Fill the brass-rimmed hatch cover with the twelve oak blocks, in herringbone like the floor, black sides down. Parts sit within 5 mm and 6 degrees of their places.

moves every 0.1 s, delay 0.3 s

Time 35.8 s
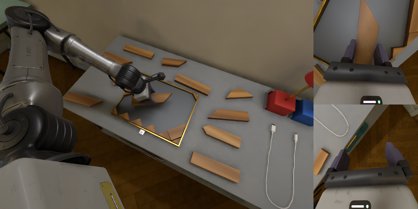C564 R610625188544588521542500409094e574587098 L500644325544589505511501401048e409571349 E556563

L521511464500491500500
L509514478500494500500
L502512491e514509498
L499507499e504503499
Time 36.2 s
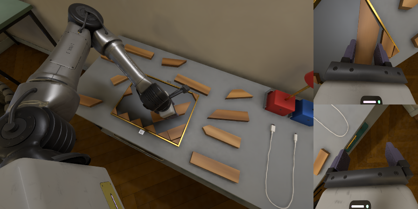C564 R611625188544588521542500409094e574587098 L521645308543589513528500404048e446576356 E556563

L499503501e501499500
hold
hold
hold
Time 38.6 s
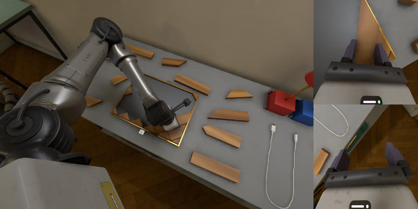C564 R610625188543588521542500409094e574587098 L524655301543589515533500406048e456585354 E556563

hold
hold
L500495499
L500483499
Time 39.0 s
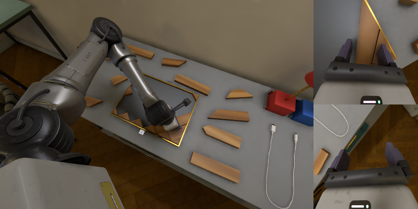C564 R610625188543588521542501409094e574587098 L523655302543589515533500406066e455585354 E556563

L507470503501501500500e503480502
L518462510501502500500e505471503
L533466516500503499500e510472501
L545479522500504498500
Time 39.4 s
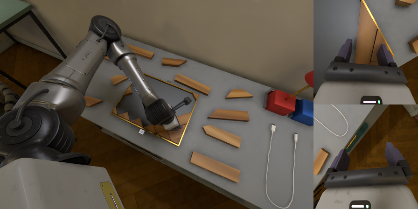C564 R610624188543588521542500409094e574587098 L524651301543589515533500406066e455583354 E556563

L552491525501504498500
L554498526501504498500e524494496
L554499526501505498500e528493494
L554500526500505498500e528495493
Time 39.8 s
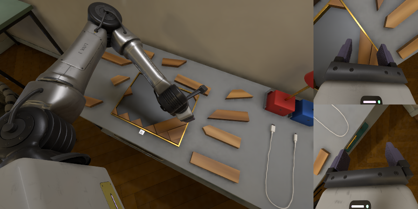C564 R610625188544588521542500409094e574587098 L538640309545588513529500404066e459574355 E556563

L554500526500505498500e528497492
L554500526501505498500e530500490
L554501526501505498500e532500488
L553500526501505498500
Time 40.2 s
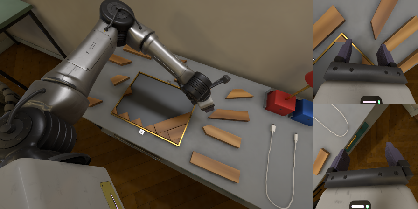C564 R610625188544588521542500409094e574587098 L560639319548587511522500402066e470571352 E556563

L554500527501505498500
L554500526500505498500
L553504525500505498500
L551509524501504498500
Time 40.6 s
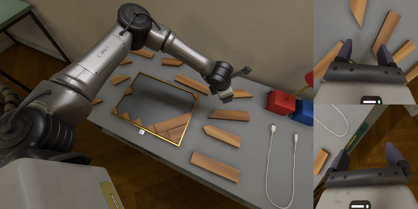C564 R610624188543588521542500409094e574587098 L583638330551586508515500401066e483571347 E556563

L542518520501503498500
L527525512500502499500
L512526506500501499500
R499500500 L503519502
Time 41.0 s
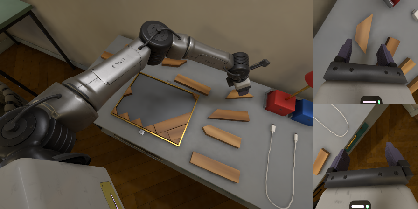C564 R610624188544588521542500409094e574587098 L604640341553585505508500400066e499577338 E556563

L501510501
hold
L500502500
hold
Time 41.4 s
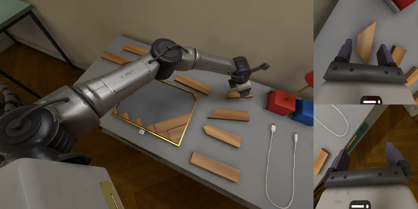C564 R610624188543588521542500409094e574587098 L609649343554584504507500400066e507586330 E556563

L499501500
hold
hold
L503507500
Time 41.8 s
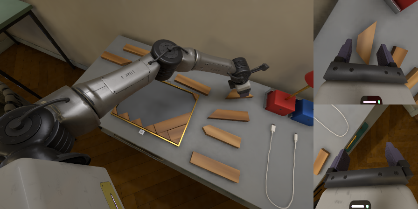C564 R610624188543588521542500409094e574587098 L610649343554584504507500400066e507587329 E556563

L506514501
L508519500
L508516500
L506512500
L503506500
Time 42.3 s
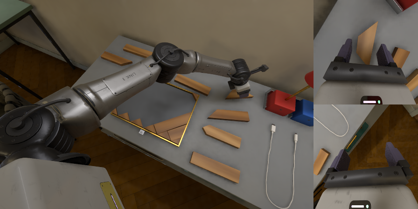C564 R610624188543588521542500409094e574587098 L611652343554584504507500400066e509589327 E556563

L501502501
hold
hold
hold
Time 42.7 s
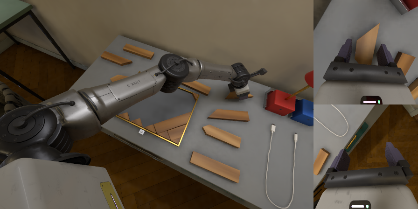C564 R610624188543588521542500409094e574587098 L613657343554584504507500400066e513593321 E556563

hold
L500500500500500500474
hold
hold
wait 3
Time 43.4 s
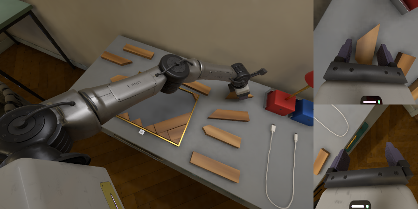C564 R610624188543588521542500409094e574587098 L613657343554584504507500400066e513593321 E556563

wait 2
L500498500
L500488500500500500490
L498476500500501500500
L488466499500507500500
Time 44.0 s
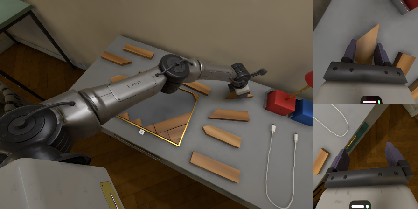C564 R610624188543588521542500409094e574587098 L613657343554584504507500400048e513593321 E556563

L475465497500514500500
L459477495500522500500
L449492492500528501500
L445500491499531501500e451500531
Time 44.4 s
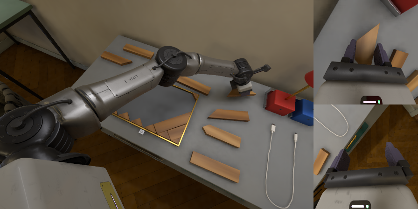C564 R611624188544588521542500409094e574587098 L612649343555584502504500400048e509588327 E556563

L445500490499532500500
L445501491499531500500
L444501491499531500500
L443501491499531500500
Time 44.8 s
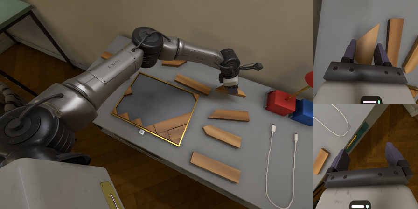C564 R610624188543588521542501409094e574587098 L593643340551584484468501405048e490584343 E556563

L443501492500531500500
L444501493500531500500
L446502493499530501500
L457509494499524501500
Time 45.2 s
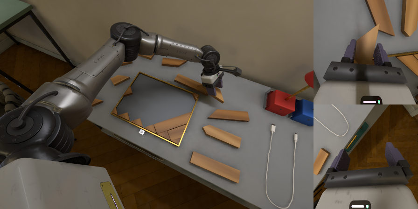C564 R610625188543588521542501409094e574587098 L570643336540584463431501427048e472586350 E556563

L471515496499516500500
L486516498500508500500
L495510499500503500500
L500505500
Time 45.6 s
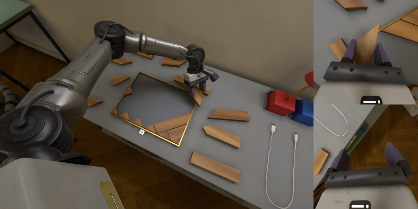C564 R610625188543588521542501409094e574587098 L549644333522584451409500460048e459586353 E556563

hold
hold
hold
hold
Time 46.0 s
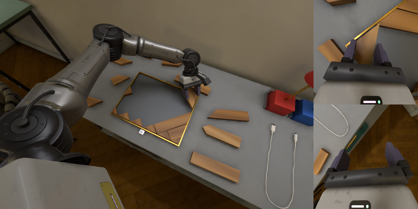C564 R610625188543588521542500409094e574587098 L545649333518584449406500467048e458589353 E556563

L500503500
L500507501
L500509500
L500508500
L501506499
L502504499e504498500
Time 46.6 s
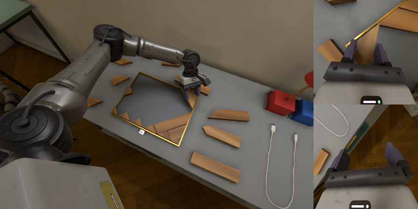C564 R610625188543588521542500409094e574587098 L545651333518584449406500466048e458589352 E556563

hold
L501501500
L500503500
L500504500
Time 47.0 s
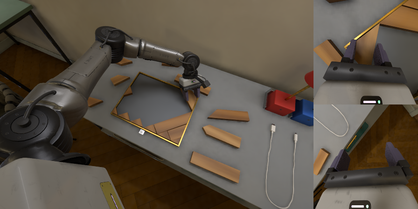C564 R610625188543588521542500409094e574587098 L546653333518584449406500466048e459590352 E556563

L501503500
hold
L500501500
hold
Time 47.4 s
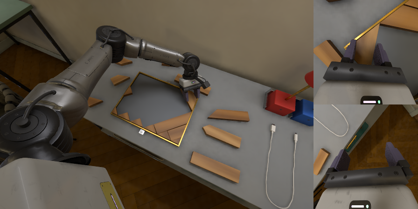C564 R610624188543588521542500409094e574587098 L546654333518584449406500466048e460590352 E556563

hold
L500501500500500501518
hold
hold
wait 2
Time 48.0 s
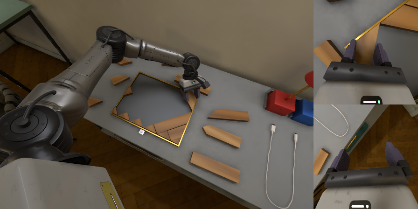C564 R610624188543588521542500409094e574587098 L546655333518584449406500467048e460590352 E556563

hold
L501495500
L501483499
L509472496500494500500
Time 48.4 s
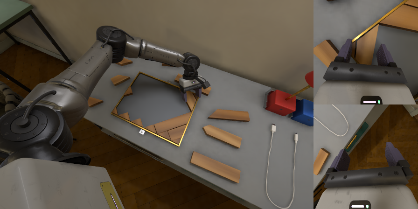C564 R610625188543588521542500409094e574587098 L546655333518584449406500466065e460590352 E556563

L521468491500485500500
L532475486501477500500
L539487481501472500500
L542497479500470500500
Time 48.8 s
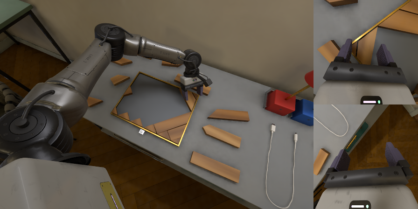C564 R610624188543588521542500409094e574587098 L547649332520584450407500464066e459587353 E556563

L542500480500469500500
L542500481500469500500
L542500481500469500500
L542500481500468500500e540490486
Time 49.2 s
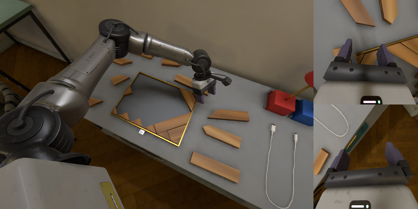C564 R610624188543588521542500409094e574587098 L562642325536585461426500432066e466584352 E556563

L541501481500468500500e540494483
L536506485500473500500e538501481
L526517489500481500500
L515520494500489500500
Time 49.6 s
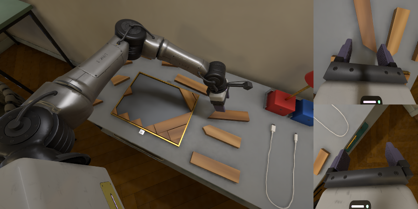C564 R610624188544588521542500409094e574587098 L579642317549585480462500407066e481582348 E556563

L506516498
L502508500
hold
hold
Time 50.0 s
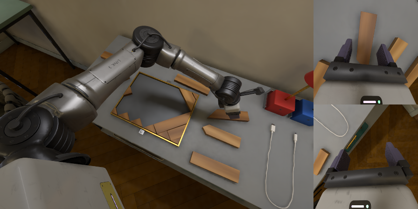C564 R610624188543588521542500409094e574587098 L591647312553585495490500400066e493584341 E556563

L500500500
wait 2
L503507499
L507514499
L509518498
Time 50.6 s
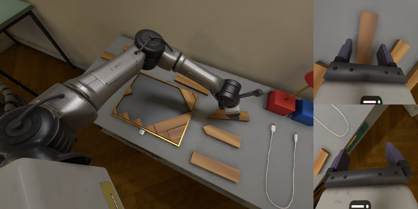C564 R610624188543588521542500409094e574587098 L592649312553585495491500400066e494585340 E556563

L508516499
L505512499
L503507500
hold
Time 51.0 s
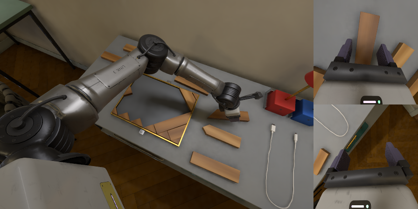C564 R610624188543588521542500409094e574587098 L594655312553585495491500400066e496588338 E556563

hold
hold
hold
hold
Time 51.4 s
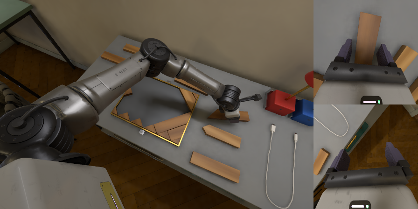C564 R610624188543588521542500409094e574587098 L596657312553585495491500400066e498591336 E556563

L500500500500500500474
hold
hold
hold
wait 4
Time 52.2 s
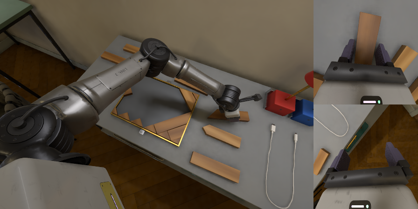C564 R610624188543588521542500409094e574587098 L596657312553585495491500400051e498591336 E556563

L500493500
L500481500
L493469503500504500500
L479463508500511500500
L462471513500519500500
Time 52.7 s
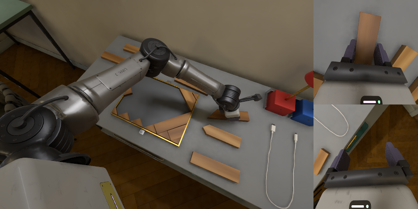C564 R610624188543588521542500409094e574587098 L595657312553585495491500400048e497590336 E556563

L448485517500527500500
L441497518500531500500
L439501519500532500500
L439501519500532501500
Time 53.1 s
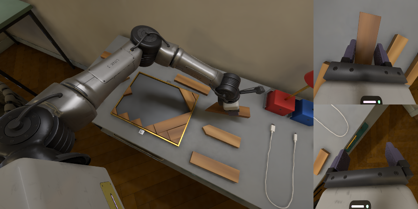C564 R611624188543588521542501409094e574587098 L588644314552585488477500403048e489583344 E556563

L439501520499532501500
L439501520499532500500
L438501520499532500500e458498506
L445505517500529500500
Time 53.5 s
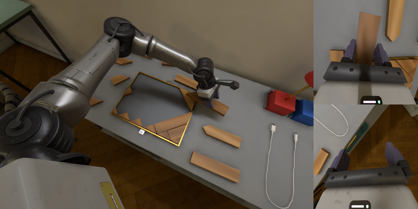C564 R610624188543588521542501409094e574587098 L563643322541585468438501422048e467582352 E556563

L459512514500522500500
L475516508500513501500
L489513504500506501500
L498507501
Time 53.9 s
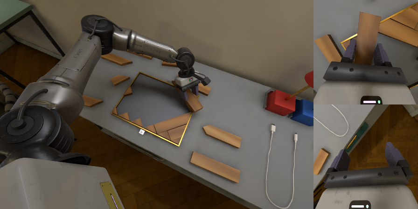C564 R610625188543588521542501409094e574587098 L539644330524585453410501455048e449582355 E556563

hold
L500501500
hold
hold
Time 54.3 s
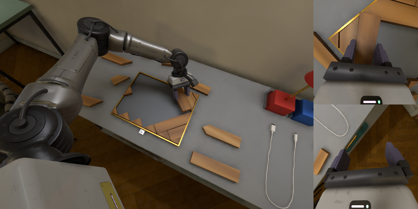C564 R610625188543588521542500409094e574587098 L532649332518585450406500467048e446584355 E556563

hold
L500503500
L500507500
L500509500
L501508500
L502505499
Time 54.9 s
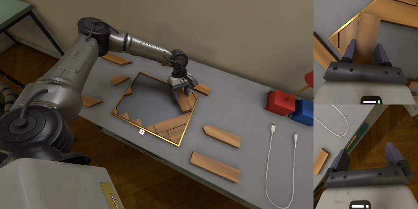C564 R610625188543588521542500409094e574587098 L532650332518585450406500467048e447585355 E556563

L503503499
L502502499
L501502500
L500503500
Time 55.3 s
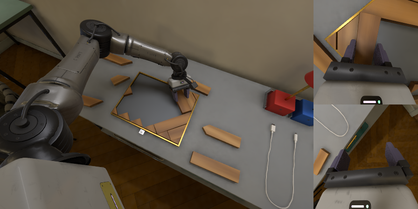C564 R610625188543588521542500409094e574587098 L533653331518585450406500467048e448586354 E556563

L500504500
L501503500
L501501500
hold
